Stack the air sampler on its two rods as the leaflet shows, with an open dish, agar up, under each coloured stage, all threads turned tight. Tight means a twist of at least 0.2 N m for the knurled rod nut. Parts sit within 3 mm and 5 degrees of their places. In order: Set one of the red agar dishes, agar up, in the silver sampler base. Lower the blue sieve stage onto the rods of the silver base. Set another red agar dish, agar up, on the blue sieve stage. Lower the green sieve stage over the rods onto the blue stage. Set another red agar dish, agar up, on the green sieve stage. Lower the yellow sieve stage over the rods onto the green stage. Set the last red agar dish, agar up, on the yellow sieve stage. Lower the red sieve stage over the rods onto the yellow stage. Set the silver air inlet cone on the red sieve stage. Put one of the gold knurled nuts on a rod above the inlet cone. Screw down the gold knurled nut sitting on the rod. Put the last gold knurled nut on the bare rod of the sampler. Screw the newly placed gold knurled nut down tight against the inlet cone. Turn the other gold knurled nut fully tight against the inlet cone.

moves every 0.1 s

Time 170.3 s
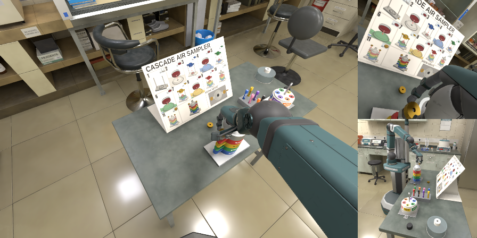C552 R538613322500600500498500600006t505532625i524562625m507544570e544532210 E570552

Rt513516494i494487494
Rt512516494
Rt510517494i497485495
Rt503500500i497501500
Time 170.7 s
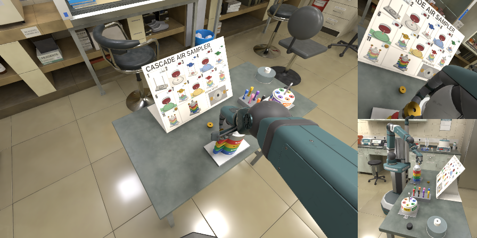C552 R538613322500600500498500600010t513529624i516565625m507544570e544532210 E570552

Rt501497500i499503500
Rt500496500i500505500
Rt498497500i503503500
Rt492500500i508501500
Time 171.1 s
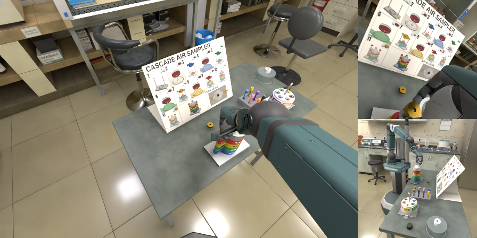C552 R538613322500600500498500600016t514526624i516569625m507544570e544532210 E570552

Rt486504500i512496500
Rt485507500i513493500
Rt492508499i508492499
Rt502511499i500490498
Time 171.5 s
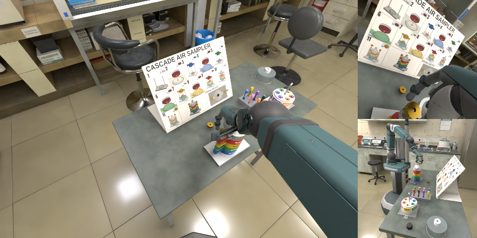C552 R538613322500600500498500600008t498531624i531563625m507544570e544532210 E570552

Rt510515498i493486496
Rt513516497i492485495
R500500500t514510499i494489497
hold
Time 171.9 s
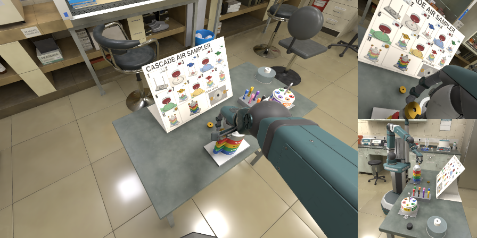C552 R538613322500600500498500600002t501535624i528559625m507544570e545532210 E570552

Rt514511498i494489496
Rt514512496i494489495
Rt514514495i494488494
Rt513515494i494487494
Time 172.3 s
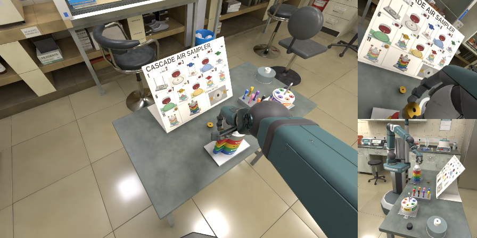C552 R538613322500600500498500600007t507531625i524562625m507544570e544532210 E570552

Rt512517494
Rt511517494i496485495
hold
Rt502499500i497502500
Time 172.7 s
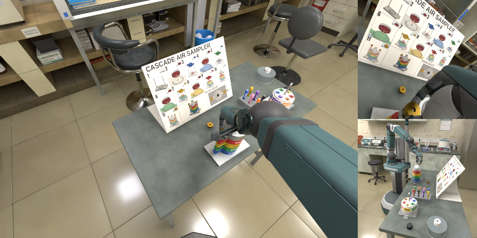C552 R538613322500600500498500600010t514529624i516565625m507544570e544532210 E570552

Rt500496500i499505500
Rt499496500i501505500
Rt494498500i506502500
Rt488502500i511498500
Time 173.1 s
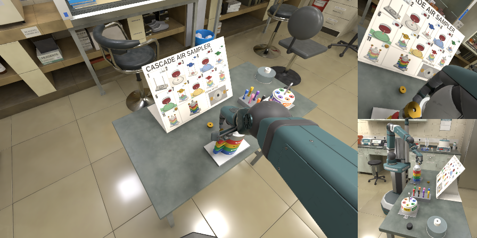C552 R538613322500600500498500600016t513526624i517569625m507544570e544532210 E570552

Rt485506500i514494500
Rt489508499i511492499
Rt497510499i503491499
Rt507513499i495487497
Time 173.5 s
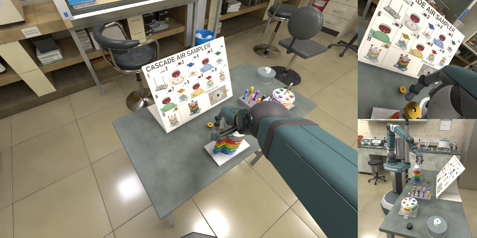C552 R538613322500600500498500600005t499533624i531561625m507544570e544532210 E570552

Rt512515498i492485495
R500500500t514510499i493489496
hold
Rt514511498
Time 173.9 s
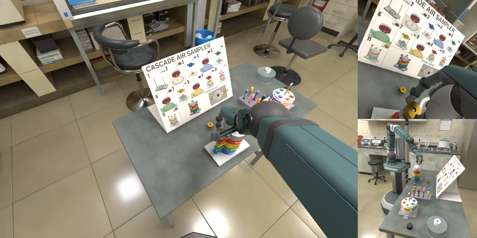C552 R538613322500600500498500600003t503533625i527559625m507544570e545532210 E570552

Rt513513496i494489495
Rt513514495
Rt513515495i494488495
Rt511516494i495486494
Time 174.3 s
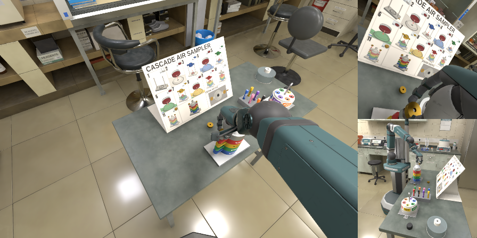C552 R538613322500600500498500600008t510530625i522563625m507544570e545532210 E570552

Rt510517494i496486495
Ri497485495
Rt500500499i497502500
Rt497496499i498504500
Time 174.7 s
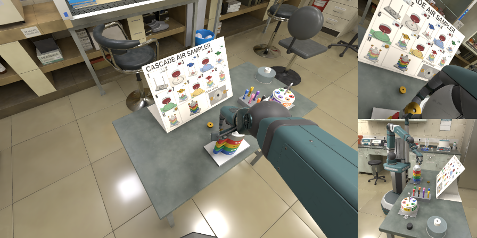C552 R538613322500600500498500600010t518529624i516565625m507544570e545532210 E570552

Rt497495500i500505500
Rt494497500i503503500
Rt490500500i509500500
Rt485505500i513495500
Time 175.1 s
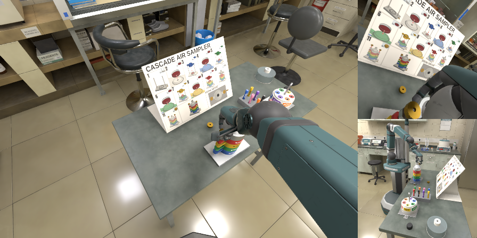C552 R538613322500600500498500600016t511525624i519569625m507544570e544532210 E570552

Rt486508500i513493500
Rt493509499i506492499
Rt504512499i499489498
Rt512515498i493485496
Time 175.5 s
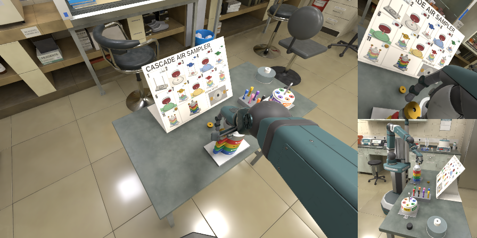C552 R538613322500600500498500600002t499535624i530560624m507544570e544532210 E570552

Rt513515498i493485495
Rt514510499i494489496
Rt514510498i494489495
Ri493489495
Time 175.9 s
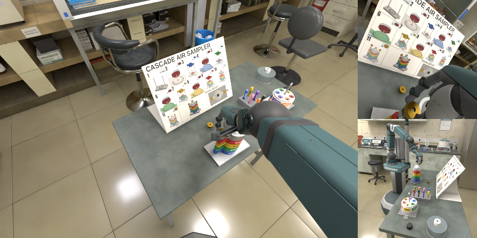C552 R538613322500600500498500600002t502535624i528559625m507544570e544532210 E570552

Rt514512496i493489494
Rt514513495i493488494
Rt515514495i494487495
Ri495486495
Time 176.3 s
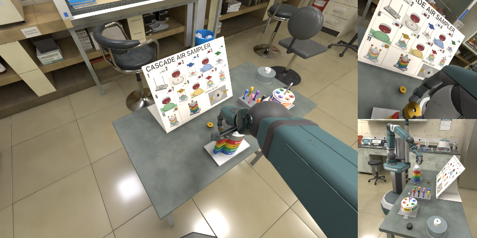C552 R538613322500600500498500600008t508530624i521563625m507544570e544532210 E570552

Rt511517494i496485495
Rt509518494
Rt501498499i498503500
Rt498495500i500505500
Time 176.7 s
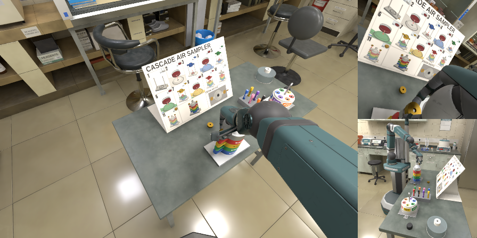C552 R538613322500600500498500600011t517529624i515566625m507544570e544532210 E570552

Rt496495500i502504500
Rt492498500i507501500
Rt487503500i512497500
Rt485507500i514494500
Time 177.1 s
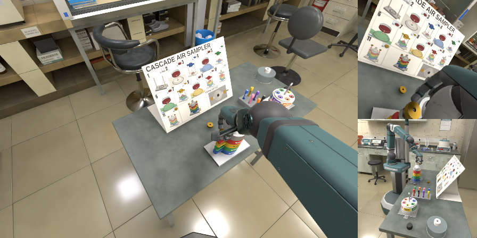C552 R538613322500600500498500600016t508526624i522568625m507544570e544532210 E570552

Rt489509500i509493500
Rt499511499i501490498
Rt509514498i494486496
Rt513515497i492484495
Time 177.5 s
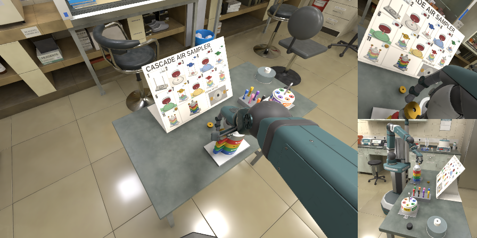C552 R538613322500600500498500600001t500536624i529559624m507544570e544532210 E570552

R500500500t514510499i494489497
Ri494489496
Rt514510498i494489495
Rt514511497i494489495
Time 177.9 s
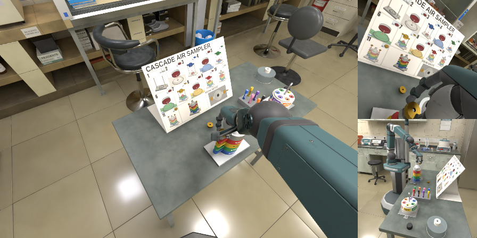C552 R538613322500600500498500600003t503534625i526560625m507544570e544532210 E570552

Rt515513495i494488494
Ri494487495
Rt514515494i495486494
Rt512517494i496485494
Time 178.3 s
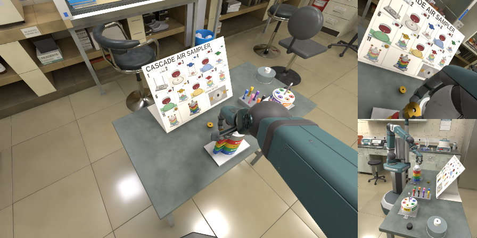C552 R538613322500600500498500600009t510530624i520564625m507544570e544532210 E570552

Ri498485495
Rt502499500i497502500
Rt500496500i499504500
Rt499495500i500505500
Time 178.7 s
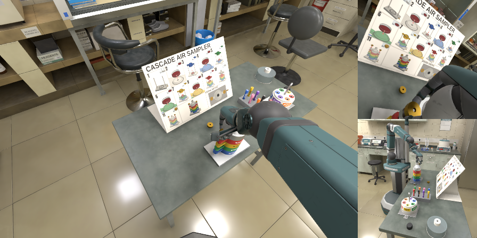C552 R538613322500600500498500600013t515528624i515567625m507544570e544532210 E570552

Rt495497500i504502500
Rt489501500i510499500
Rt486506500i514494500
Rt487508500i512493500
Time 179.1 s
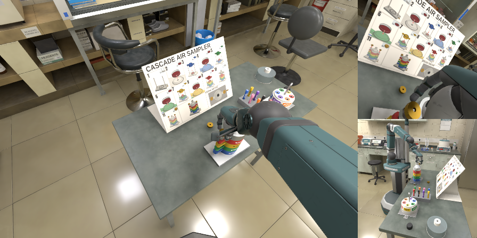C552 R538613322500600500498500600014t504527625i525568625m507544570e544532210 E570552

Rt496510499i505491499
Rt506513498i497488497
Rt512516497i492485495
Rt514510499i493489496
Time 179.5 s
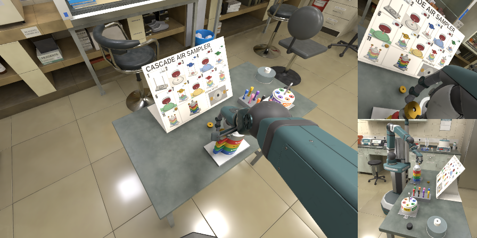C552 R538613322500600500498500600000t500536624i529558624m507544570e544532210 E570552

Rt514509499
hold
Rt513512497i494489496
Rt514513496i494488495
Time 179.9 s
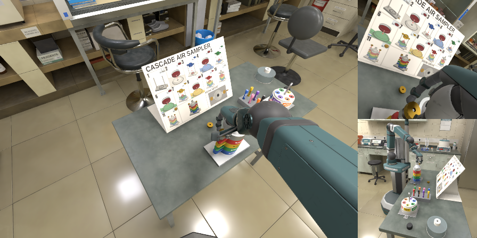C552 R538613322500600500498500600004t504533625i526560625m507544570e544532210 E570552

Rt514514495i494488494
Rt514515494i495487494
Ri495486494
Rt511517494i497485495
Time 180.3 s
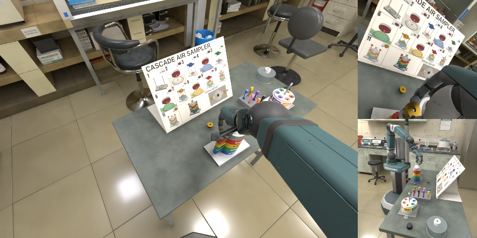C552 R538613322500600500498500600009t511530624i518564625m507544570e544532210 E570552

Rt503500500i496501500
Rt501497499i499503500
Rt500495500i499505500
Rt498497500i503503500
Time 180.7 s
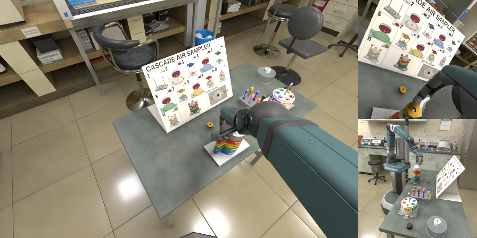C552 R538613322500600500498500600014t514527624i515568625m507544570e544532210 E570552

Rt492500500i508501500
Rt487504500i513496500
Rt485508500i513493500
Rt491508500i508492500
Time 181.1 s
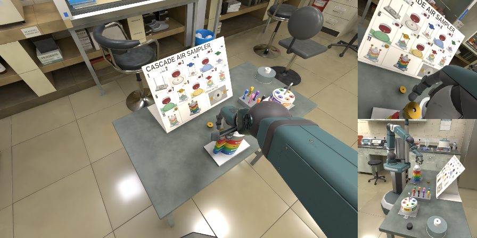C552 R538613322500600500498500600012t502528624i528566625m507544570e544532210 E570552

Rt501511499i500490498
Rt511515498i494486496
Rt513516497i492485495
R500500500t514509499i494489497
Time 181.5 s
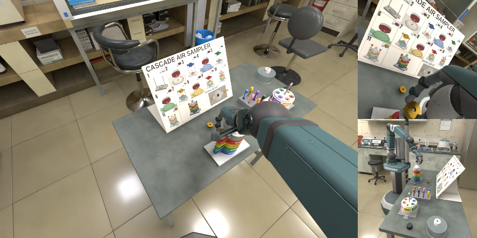C552 R538613322500600500498500600000t500536624i529558624m507544570e544532210 E570552

Rt514509499i494490496
Rt515510498i494489495
Rt514512497i493489495
Rt514513495
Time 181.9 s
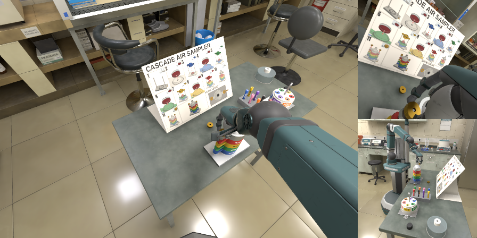C552 R538613322500600500498500600005t505532625i525561625m507544570e544532210 E570552

Rt514515495i495487495
Rt513516494i496486494
Ri496485494
hold
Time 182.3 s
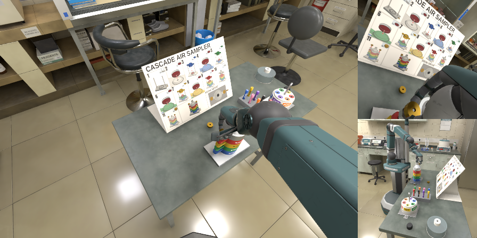C552 R538613322500600500498500600010t512530624i517565625m507544570e544532210 E570552

Rt502498500i498502500
Rt500495499i500505500
Rt499496499i501505500
Rt494498500i505502500
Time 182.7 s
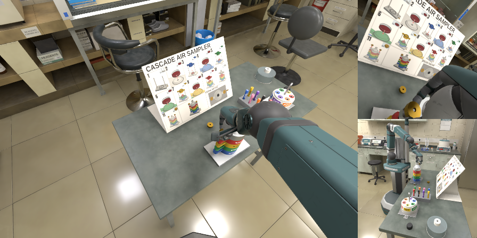C552 R538613322500600500498500600015t514526624i516569625m507544570e544532210 E570552

Rt488502500i511498500
Rt485506500i514494500
Rt489508500i511492500
Rt497510500i503491499
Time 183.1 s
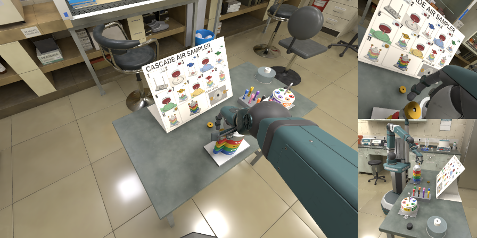C552 R538613322500600500498500600011t501529624i528566625m507544570e544532210 E570552

Rt507514499i495487497
Rt512516498i492484495
Rt515510499i494489497
Ri494490496
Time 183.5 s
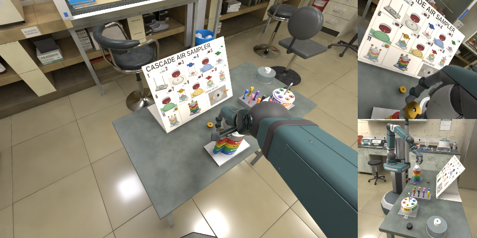C552 R538613322500600500498500600001t501536624i528558625m507544570e544532210 E570552

Rt514510498
Rt514512497i494489495
Rt513513495i494488494
Rt514514495
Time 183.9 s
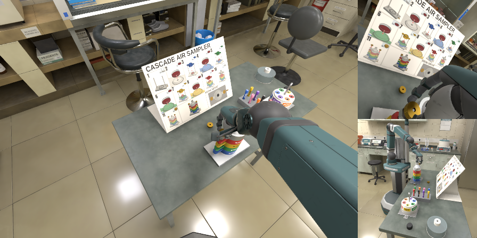C552 R538613322500600500498500600006t506532625i524562625m507544570e544532210 E570552

Rt513515494i495486494
Ri496485495
Rt510517494
Rt503499500i497501500
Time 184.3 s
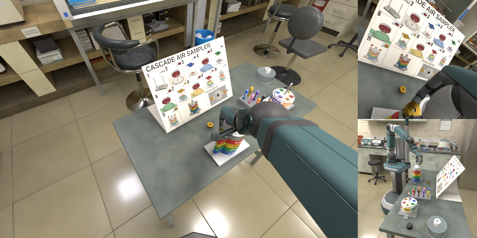C552 R538613322500600500498500600010t513530624i516565625m507544570e544532210 E570552

Rt501496500i499504500
Rt500495500i500505500
Rt497497500i503503500
Rt491500500i509500500
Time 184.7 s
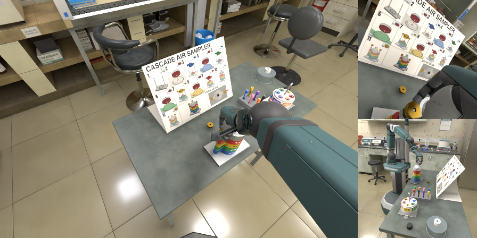C552 R538613322500600500498500600017t514525624i516570625m507544570e544532210 E570552

Rt486505500i513495500
Rt486508500i513493500
Rt493509499i506492499
Rt503512499i498489498
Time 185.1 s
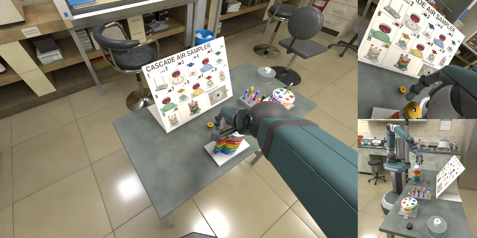C552 R538613322500600500498500600007t498532624i531563625m507544570e544532210 E570552

Rt511515498i493485496
Rt513515497i493485495
Rt514510499i494489496
hold
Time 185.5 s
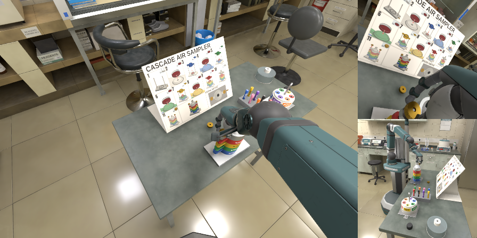C552 R538613322500600500498500600000t500536624i528558625m507544570e544532210 E570552

Rt515510497i494489495
Rt515512496i494489495
Ri493488494
Rt514515495
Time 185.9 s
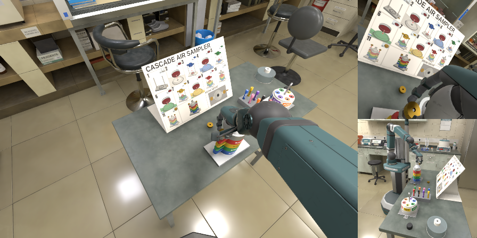C552 R538613322500600500498500600006t506532624i524562625m507544570e544532210 E570552

Ri495486494
Rt511517494i497485495
hold
Rt502498499i498503500
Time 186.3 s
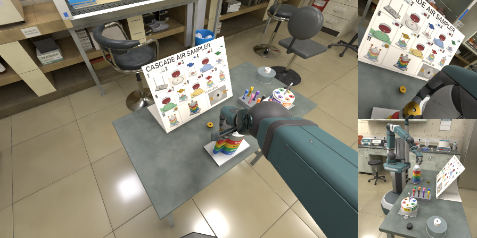C552 R538613322500600500498500600010t514530624i516565625m507544570e544532210 E570552

Rt500495499i499505500
Rt498496500i501504500
R500500500t493498500i507502500
Rt487503500i512497500
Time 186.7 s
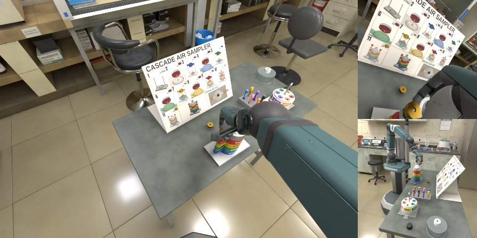C552 R538613322500600500498500600016t512525624i517569625m507544570e544532210 E570552

Rt485507500i514493500
Rt490508500i509492500
Rt500510500i502490499
Rt509514499i495487497
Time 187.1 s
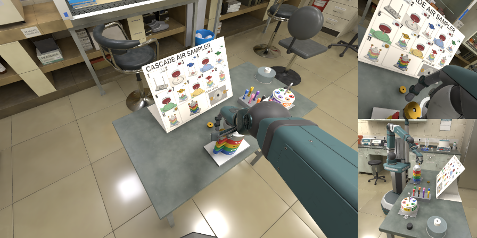C552 R538613322500600500498500600004t499533624i531561625m507544570e544532210 E570552

Rt513516498i492485495
Rt514510499i493489496
Rt514510498i494490496
Rt514511497i494490495
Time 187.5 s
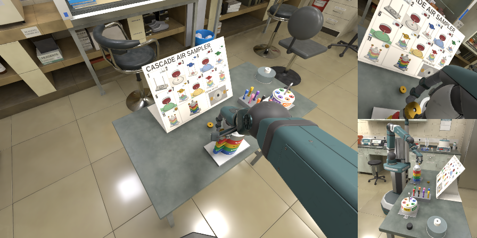C552 R538613322500600500498500600004t503533625i527559625m507544570e545532210 E570552

Rt513513496i494489495
Rt512514495
Rt511516495i494487495
Rt510517494
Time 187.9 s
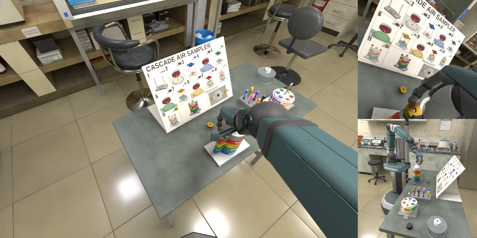C552 R538613322500600500498500600008t509530625i523562625m507544570e545532210 E570552

Rt509518494i496486495
hold
Rt499499499i497502500
Rt497496499i498505500
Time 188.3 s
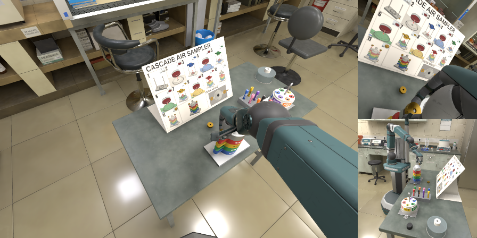C552 R538613322500600500498500600010t517529625i516565625m507544570e545532210 E570552

Rt497495499i499505499
Rt494497499i504503499
Rt489501500i510499500
Rt485506500i514495500
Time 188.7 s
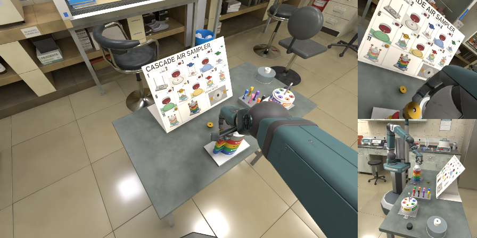C552 R538613322500600500498500600016t510525624i520569625m507544570e544532210 E570552

Rt487508500i512493500
Rt495510500i505492499
Rt505513499i497488498
Rt512516498i492484496
